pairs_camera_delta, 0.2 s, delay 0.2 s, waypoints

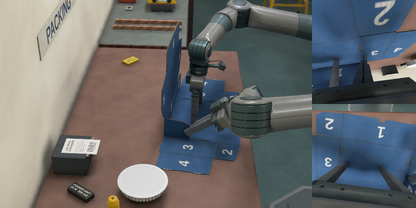R 157 24 1861, 0 84 54, -20 53 -82, 128. L 116 95 1706, -77 43 47, -20 53 -82, 2. Base. Camera 1041, 0 -84 -54

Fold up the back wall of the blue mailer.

R: position x=+127 y=-8 z=-38 rotation rx=-0.1 ry=+0.0 rz=-0.1 | L: position x=-2 y=+18 z=+10 rotation rx=-1.6 ry=+3.4 rz=-5.0 grip=-2 | base forward=+0 left=+0 turn_left=+0.0
